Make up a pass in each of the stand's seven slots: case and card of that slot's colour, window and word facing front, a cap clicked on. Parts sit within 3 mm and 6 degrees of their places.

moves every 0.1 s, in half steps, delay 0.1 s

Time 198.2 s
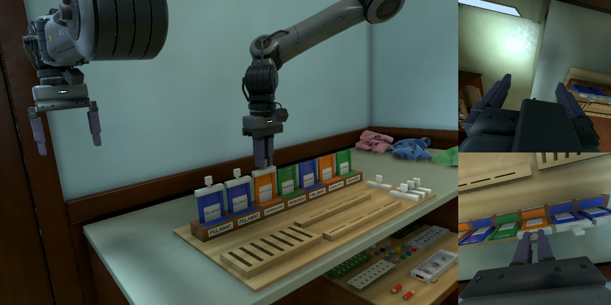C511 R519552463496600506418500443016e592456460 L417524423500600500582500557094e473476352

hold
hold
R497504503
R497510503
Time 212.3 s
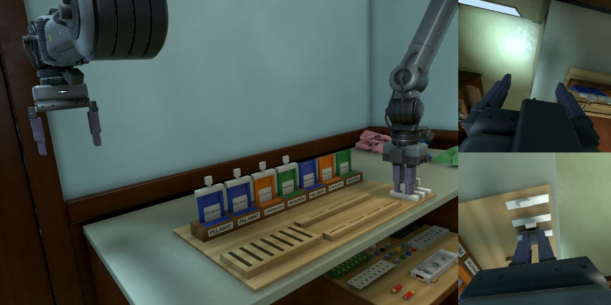C511 R612580467500600500557500418017e640440455 L417524423500600500582500557094e473476352

hold
hold
R499488502
R493474502500506500500
R475460511500524500500
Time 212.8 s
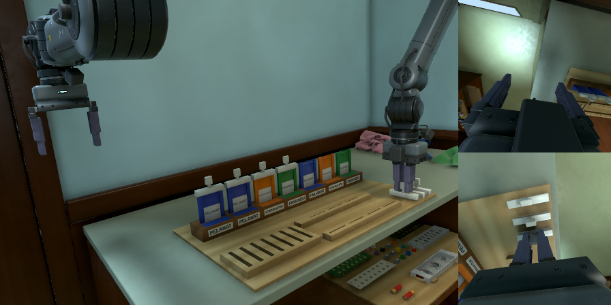C511 R612578467500600500557500418016e640439455 L417524423500600500582500557094e473476352

R453452515500542500500
R428448523500560500500e493484518
R410446529500572500500
R401450534498576499500
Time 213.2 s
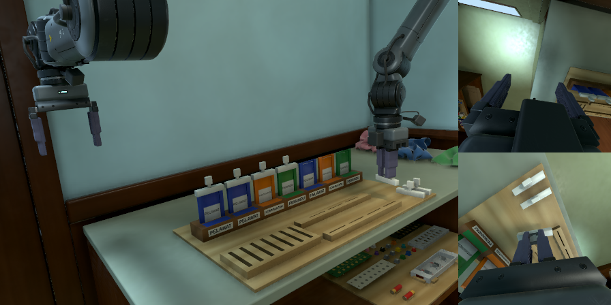C511 R600567471500600501522501403016e642435458 L417524423500600500582500557094e473477352

R398454534497578500500
R396456535500580500500
R399458535500580500500
R398460534500578500500
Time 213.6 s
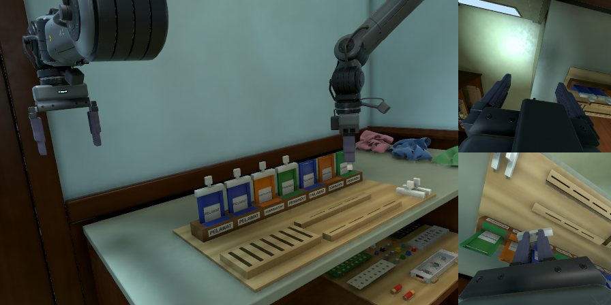C511 R577556479500600500463500407016e634438461 L417524423500600500582500557094e473477352

R401462534500574500500
R414470530500562500500e436518517
R435482521500546500500
R460498513500524500500
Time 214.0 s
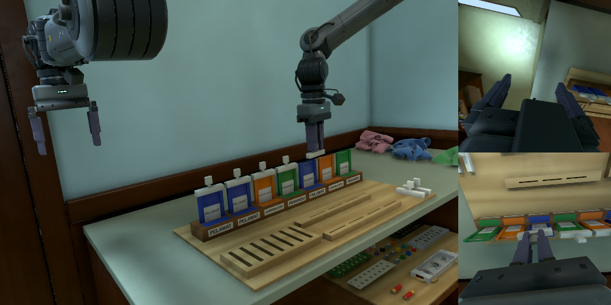C511 R557549486500600500422500437016e620443465 L417524423500600500582500557094e473477352

R482510506500508500500
R495514503
R500514500
R501510498
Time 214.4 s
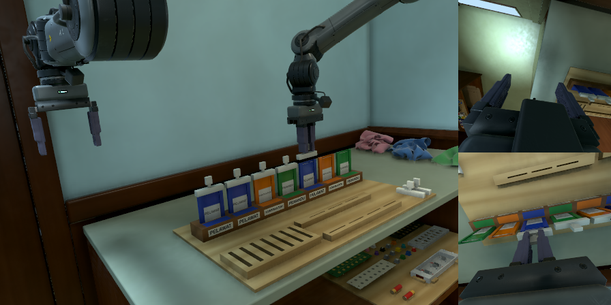C511 R553551487500600500418500443016e615445465 L417524423500600500582500557094e473477352

R500506500
R499504502
hold
R500500500
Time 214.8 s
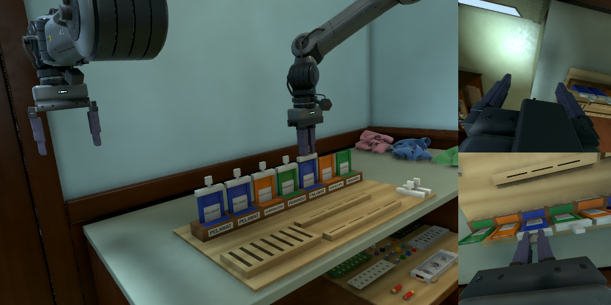C511 R553552487500600500418500443016e614446465 L417524423500600500582500557094e473477352

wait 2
R500502500
R500504500
R501508498
R500514500
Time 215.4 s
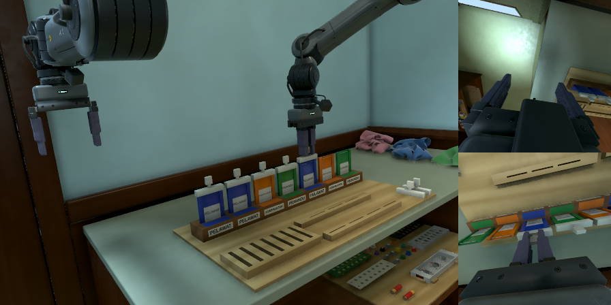C511 R553553487500600500418500443016e614446465 L417524423500600500582500557094e473477352

R500516500
R498516499
hold
R501506498
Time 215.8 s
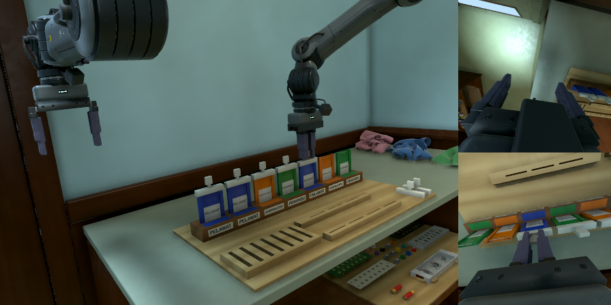C511 R553555487500600500418500443016e613448464 L417524424500600500582500557094e473477352

R501496498
R501486498
R500484500
hold
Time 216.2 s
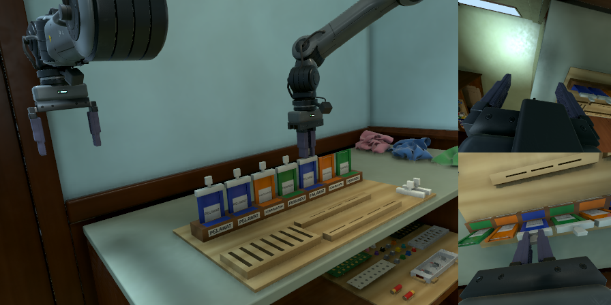C511 R553553487500600501418500443016e614447464 L417524423500600500582500557094e473477352

R500498500
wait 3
R500504500
R500510500
R500510500
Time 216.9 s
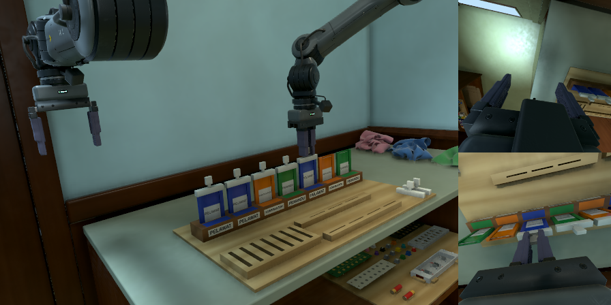C511 R553553487500600500418500443016e614447465 L417524423500600500582500557094e473477352

R500508500500500500515
R500504500500500500512
hold
hold
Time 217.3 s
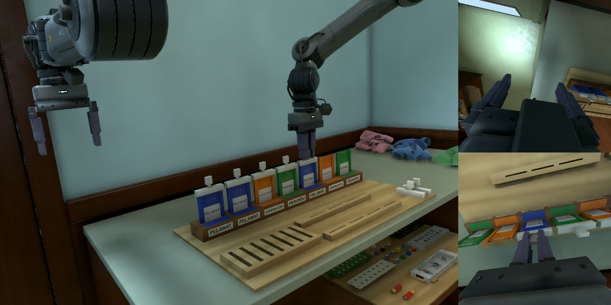C511 R553555487500600500418500443016e613448464 L417524423500600500582500557094e473477352

hold
hold
hold
hold
R500484500
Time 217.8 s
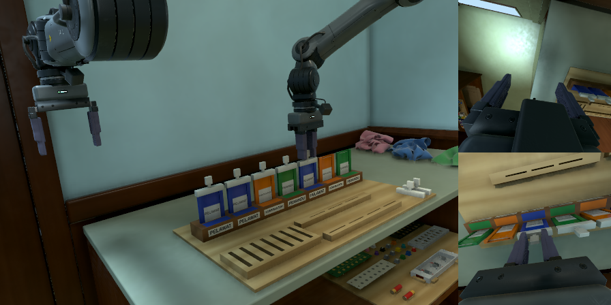C511 R553555487500600500418500443028e613448464 L417524423500600500582500557094e473477352

R501466498
R504448501500498500500
R513444498500494500500
R539462491500474500500
